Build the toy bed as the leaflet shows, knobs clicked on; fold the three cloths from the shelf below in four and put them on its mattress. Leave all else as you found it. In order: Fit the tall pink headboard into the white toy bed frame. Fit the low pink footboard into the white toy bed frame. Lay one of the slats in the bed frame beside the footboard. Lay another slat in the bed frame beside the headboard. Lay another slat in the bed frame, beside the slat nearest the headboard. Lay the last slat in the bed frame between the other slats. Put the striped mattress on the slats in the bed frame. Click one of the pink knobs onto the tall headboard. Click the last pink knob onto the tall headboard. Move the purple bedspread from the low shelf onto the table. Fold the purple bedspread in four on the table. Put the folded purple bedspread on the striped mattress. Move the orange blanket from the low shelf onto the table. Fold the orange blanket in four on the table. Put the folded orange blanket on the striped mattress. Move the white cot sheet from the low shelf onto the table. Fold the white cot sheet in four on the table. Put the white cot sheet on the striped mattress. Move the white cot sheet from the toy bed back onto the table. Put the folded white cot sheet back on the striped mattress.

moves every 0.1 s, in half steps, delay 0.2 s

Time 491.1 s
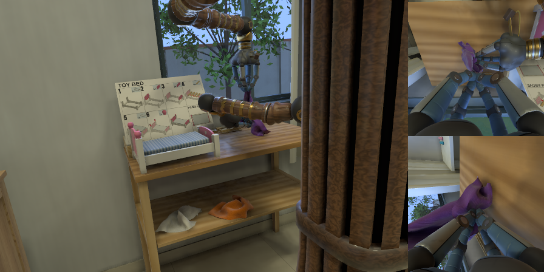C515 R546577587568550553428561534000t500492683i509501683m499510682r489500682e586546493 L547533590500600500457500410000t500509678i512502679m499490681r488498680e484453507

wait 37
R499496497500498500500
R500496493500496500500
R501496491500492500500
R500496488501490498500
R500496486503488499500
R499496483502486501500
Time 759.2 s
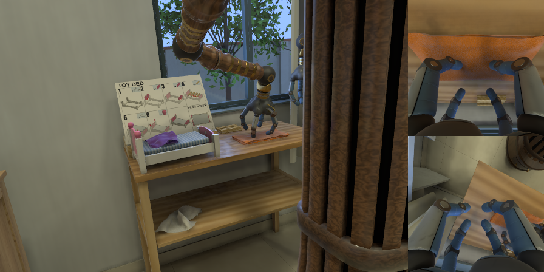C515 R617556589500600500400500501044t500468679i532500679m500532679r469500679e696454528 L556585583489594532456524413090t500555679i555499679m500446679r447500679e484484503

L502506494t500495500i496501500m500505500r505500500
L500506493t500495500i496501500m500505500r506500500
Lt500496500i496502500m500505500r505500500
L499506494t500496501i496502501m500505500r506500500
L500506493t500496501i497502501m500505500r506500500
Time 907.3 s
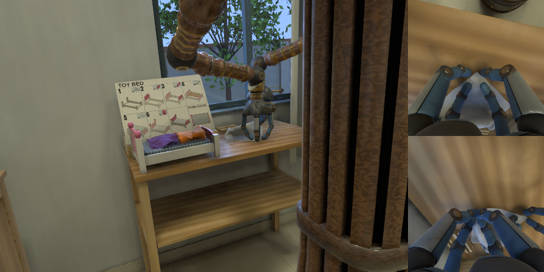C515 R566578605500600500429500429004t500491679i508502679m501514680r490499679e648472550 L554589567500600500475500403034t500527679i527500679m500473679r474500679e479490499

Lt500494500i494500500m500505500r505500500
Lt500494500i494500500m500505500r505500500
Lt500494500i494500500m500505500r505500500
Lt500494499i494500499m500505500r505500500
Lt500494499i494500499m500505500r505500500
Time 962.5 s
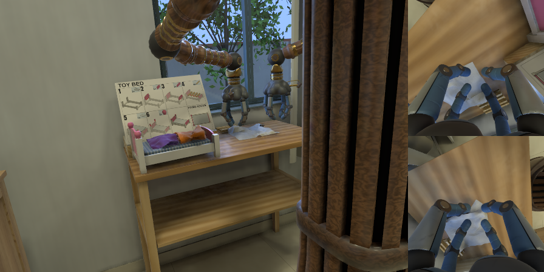C515 R585571592500600500429500430042t500469679i530500679m500531679r469500679e670466543 L531571577500600500413500450042t500531679i530500679m500469679r469500679e465480497

R497510498500492500500t500504498i493500497m500494498r506500497 L503510495501508498500
R496514495502490501500t500499502i503500502m500502502r497500502 L504514493500510500500
R496516495502488501500t500501500i499500500m500499500r501500500 L507516493500514500500
R497516498500488500500t500504498i494500497m500494497r506500497 L507516493500514500500
R497516498501488498500t500499500i503500501m500502501r498500501 L505516492500514500500
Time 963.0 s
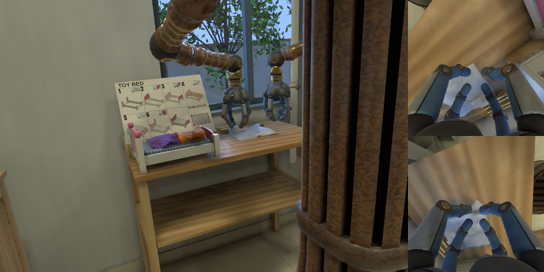C515 R584574592500600500434500425033t500473678i524500677m500526677r475500677e669467543 L532574576500600500410500457042t500531679i530500679m500469679r469500679e466482497

R495518497501486498500 L505518492500514500500
R493516496500486500500 L507518493502514501500
R495512497500490500500 L506514494502514501500
R497510498502492501500 L503510495501510498500
R497508498502494501500 L503506495501506498500e507498504
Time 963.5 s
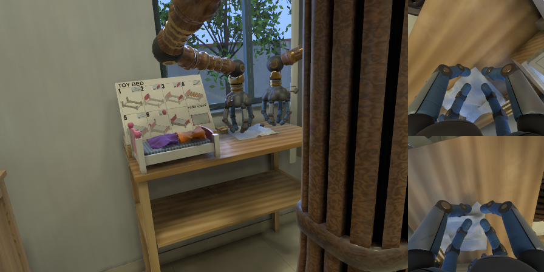C515 R583579592500600500444500417037t500472678i528500679m500528679r472500678e667470544 L534580575500600500405500470042t500531679i530500679m500469679r469500679e468485497

R498506496500496500500 L502504497500506500500e510498504
hold
L498500496
hold
hold
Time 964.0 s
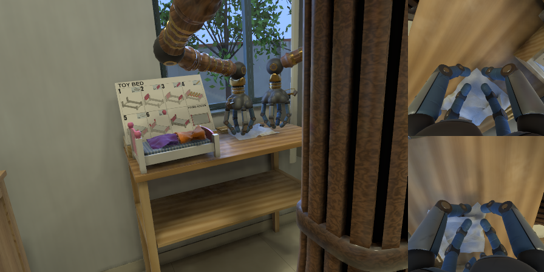C515 R582582592500600500448500415037t500472678i528500679m500529679r472500679e667472544 L535582574500600500403500477042t500531679i530500679m500469679r469500679e469485497

R501504498 L499506497
R502512497 L499514497
R503516495e492508502 L499516497
R504516498 L497514498
R502508497 L497508498
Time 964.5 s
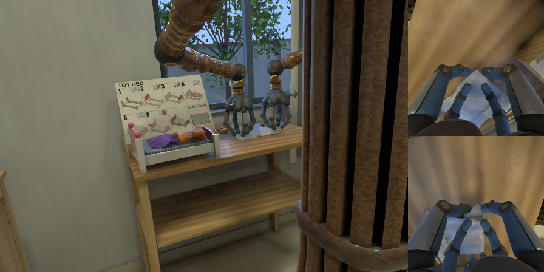C515 R583584592500600500448500415037t500472678i528500679m500529679r472500679e667473544 L535584574500600500403500477042t500531679i530500679m500469679r469500679e469486497

hold
hold
hold
R498508499 L499508497
R498516499 L499516497
R499512497 L499512497
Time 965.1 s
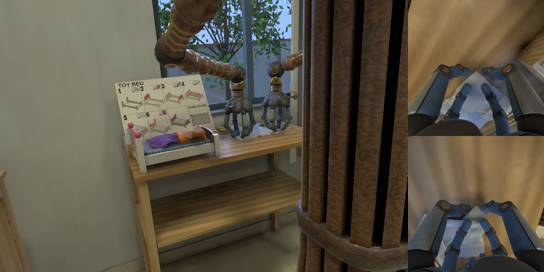C515 R583586592500600500448500415037t500472678i528500679m500529679r472500679e667473544 L534586574500600500403500477042t500531679i530500679m500469679r469500679e469487497

hold
hold
hold
hold
R498500499 L499502497
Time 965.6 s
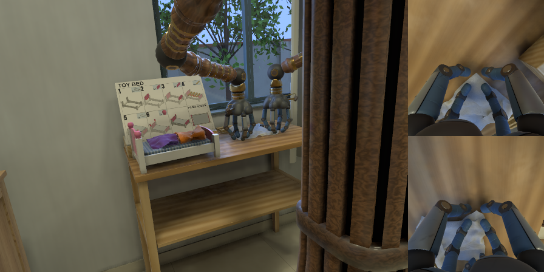C515 R583588592500600500448500415037t500472678i528500679m500529679r472500679e666475543 L534588574500600500403500477042t500531679i530500679m500469679r469500679e470489497

R499502497 L499504497
R499504497 L499506497
hold
hold
R499502497r499500501
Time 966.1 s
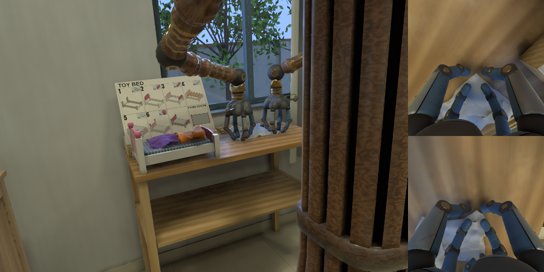C515 R583589592500600500448500415037t500472678i528500679m500529679r472500678e666476543 L534589574500600500403500477042t500531679i530500679m500469679r469500679e470489497

R499504497r498500501
R499504497 L499506497
hold
L500504496
Rr497501502
hold
Lm500499501
hold
Rt500502500i498500500m500499501r500500501 Lt500497500i497500500m500502501r502500501
Rt500504501i495500500m500496501r503500501 Lt500495500i495500500m500504500r504500500
R498504496t500504500m500496500r504500500 L499506497t500495500m500505500r505500500
Rt500505500i495500500m500495500r504500500 Lt500495500i495500500m500505500r505500500
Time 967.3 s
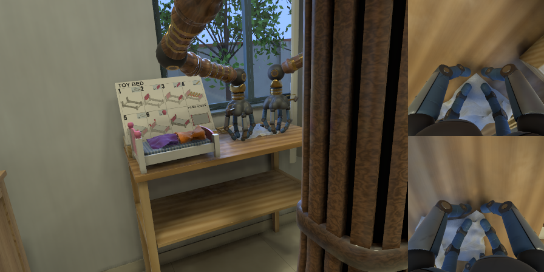C515 R583589592500600500448500415036t500472678i528500679m500528679r473500678e666476543 L534589574500600500403500477040t500530679i530500679m500470679r470500679e470489497

Rt500505500i495500500m500495500r504500500 Lt500495500i495500500m500504500r504500500
Rt500505500i495500500r503500501 Lt500495500i495500500m500505500r504500500
Rt500505500i495500500m500496500r503500501 L500506496t500495500i495500500m500504500r504500500
Rt500505500i495500500m500496500r504500501 Lt500495500i495500500m500504500r504500500
Rt500505500i495500500m500496501r504500501 Lt500495500i495500500m500504500r504500500
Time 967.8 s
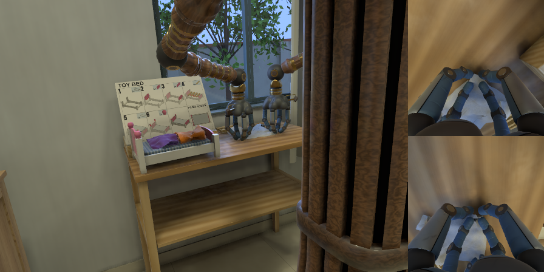C515 R583589592500600500448500415020t500480679i520500679m500520678r480500678e666476543 L534589575500600500403500477023t500521679i522500679m500479679r478500678e471489497

Rt500505500i495500500m500496501r504500501 Lt500495500i495500500m500504500r504500500
Rt500505500i495500500m500495500r504500501 Lt500495500i495500500m500504500r504500500
Rt500505500i494500500m499494500r504500501 Lt500495500i495500500m500504500r504500500
Rt500506499i494500499m499493499r500501500 L499508497t500495500i495500500m500505500r504500500
R503506499t500507499i492500499m499492499 Lt500495500i494500500m501505500r504500501
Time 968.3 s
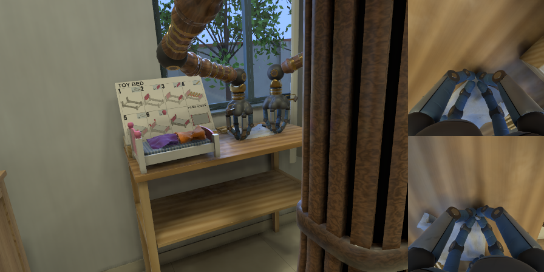C515 R583589591500600500448500415009t500487680i514500680m501516680r486499679e666476543 L535589574500600500403500477010t500513679i515500679m500484679r484500679e471489497

Rt500508499i491500500m500497498 L497508498t500494499i493499499m501501499r505500500
R502506501t500509499i490501499r501500499 Lt500493499i492499499m501500499r506500499
R500506500i492500496m501490496r506500498 Lt500492500i490499500r507500499
Rt500509494i487499493m501484493r511500495 L497508501i490500499r508501500
Rt500512492i482499491m501479491r515500493 L498510499i490500497r510501499
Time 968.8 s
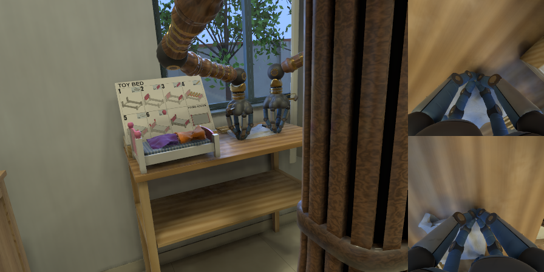C515 R583588592500600500448500415005t500491682i510501683m499516682r485500680e666476543 L535588574500600499403500477005t500509681i512500681m499484680r487499680e471489497

R499506497t500512492m500480490 L499510497t500492496i492501496m500502499r511501497
R499506497i481499491 L499508497t500488495i486501494m500506497r511501493
R499506497 Lt500485493i481501491m500511495r515501490
R499504497 Lt500484492i480501490m500511494r516501489
L502506497r516502490
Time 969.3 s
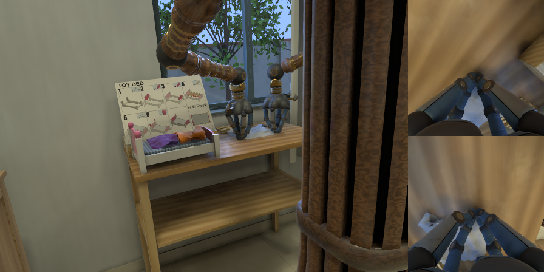C515 R583588592500600500448500415003t500491681i510501683m499514682r487499680e666475544 L534588574500600500403500477002t500508683i510499684m500486678r489498682e471489497

hold
R499506497
hold
R498504496 L504506498
hold
R498506496 L504506498
R496506495 L503506499
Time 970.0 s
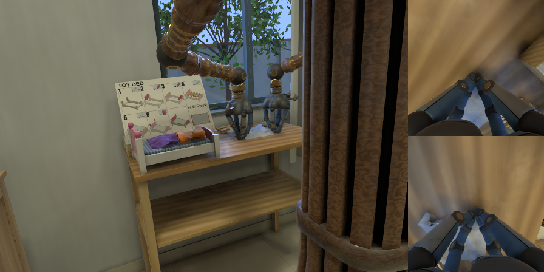C515 R583588592500600500448500415003t500491681i510501683m499514682r487498680e666475544 L535588574500600499403500477000t500508683i510498684m500488678r489498681e471489497

L503506499
L504506498
R495506497 L504506498
L504506498
R494506494
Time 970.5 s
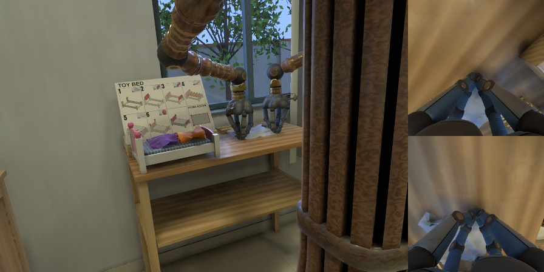C515 R583588592500600500448500415003t500491681i510501683m499513682r487498679e666475544 L535588575500600499403500477000t500508683i510498684m500488678r489498681e471489497

L504504498
L504506498
R493504496
hold
R496506495 L501504498
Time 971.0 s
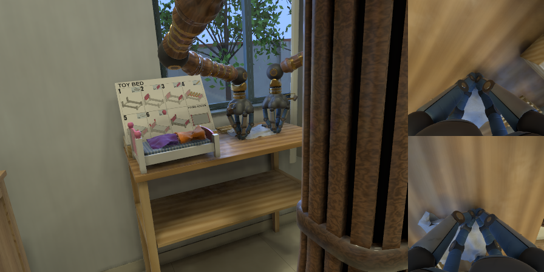C515 R583588592501600500448500415003t500491681i510500684m499513682r487498679e665475544 L536588575500600499403500477000t500508683i510498684m500488678r489498681e472489497

hold
L501506498
R496504495
hold
hold
R498506496
hold
R498504496
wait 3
R498500496t500518490i473500485m501474484r520502488 L501502498t500480489i473502485m499516491r524502485
R498496496t500524484i463500476m501465476r529502480 L501496498t500473484i462502476m499524484r533502477
R498490496t500525483i461499474m501463474r531502479 L499490497t500472483i460502474m500526482r534502475
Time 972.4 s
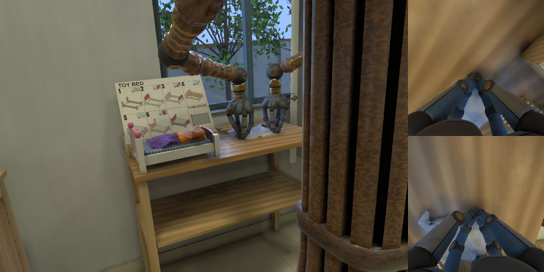C515 R582588591500600500448500415002t500491681i510500684m499513682r487498679e665476544 L536588575500600499403500477000t500507683i510498684m501488678r489498681e472489497

R498482496 L498484496r534503475
R498476499t500524484 L498478496
R498474499 L498474499
R499472497 L500472500
R498474499 L500474500
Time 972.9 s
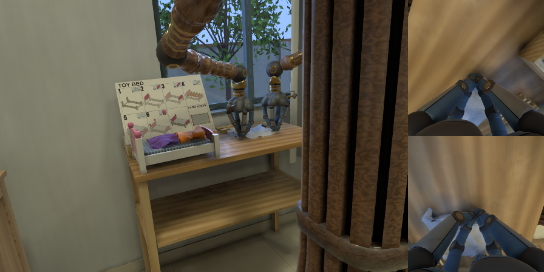C515 R582584591500600500448500415001t500493680i510501683m499513682r488499679e666474544 L536584575500600500403500477000t500506682i509497683m500488677r490497681e471488497

R498476499 L498478499
R498480499 L497482498
R498486499 L498486499
R499490497 L498490499
R499494497 L499494497
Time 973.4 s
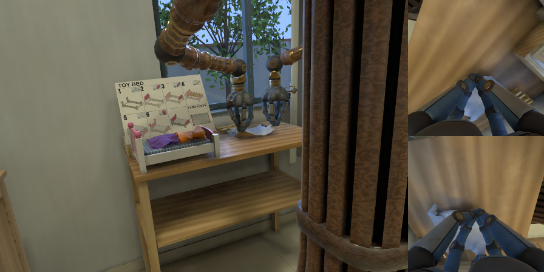C515 R582578592500600500448500415001t500493680i510501683m499513682r488499679e667471544 L536578575500600500403500477000t500506682i509497683m500488677r490497681e469485498

hold
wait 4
R498498496
hold
hold
hold
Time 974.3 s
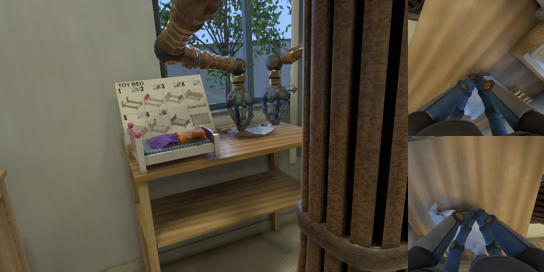C515 R582578592500600500448500415001t500493680i510501683m499513682r488499679e667470544 L536578576500600500403500477000t500506682i509497683m500488677r490497681e469484498

R500492496 L498490496
R500482496500502500500e498486503 L499482494
R502470494500506500500e500482504 L500472493e498484503
R502462494500508500500 L499462490e495478504
R503454492500510500500 L499452490e492476502
R504446490500512500500 L500448488e492478502
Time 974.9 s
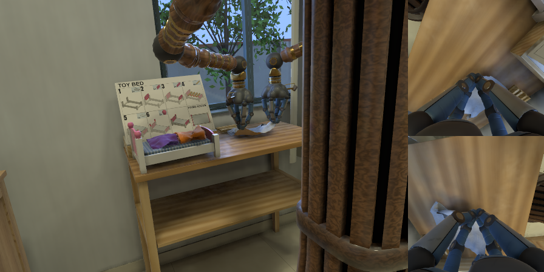C515 R582574591500600500446500416001t500493680i510501683m499513682r488499679e668467544 L536574575500600500403500477000t500506682i509497683m500488677r490497681e468482498

R504442490500512500500 L499444487e492478502
R502444489500510500500 L499444487e492476502
R502444489498510499500 L499444487e493472503
R504446486498512499500 L501446484
R506444487500514500500 L502446482500496500500
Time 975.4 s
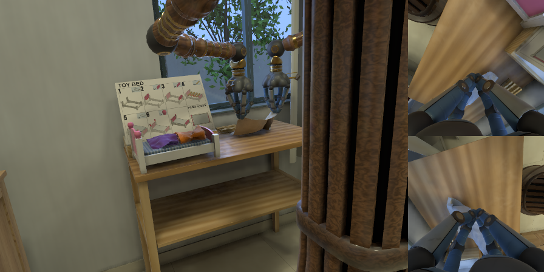C515 R583560589499600501438500422001t500493680i510501683m499513682r488499679e672460543 L536560572500600500403500477000t500506682i509497683m500488677r490497681e463475498

R506446483500514500500 L502446482500494500500
R505446482498514499500e507470497 L503446481498492499500e501494503
R506446480498514499500 L501446479498492499500e494474501
R506448480498514499500 L501448477500492500500
R507448481500514500500 L503446476500490500500
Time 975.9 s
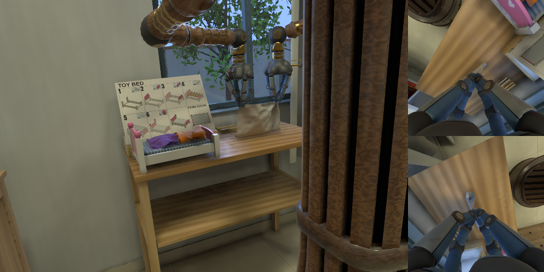C515 R584546586500600500428500430001t500493680i510501683m500513682r488499679e676451541 L537545568500600500404500473000t500506682i509497683m500488677r490497681e460469497

R508448477500514500500 L503448476498490499500
R509448475500514500500e507470493 L503450476497490501500
R508456472498514499500 L507456471499492502500
R509460468498514499500 L507460467500494500500
R513468461498512499500 L510468459e492482497
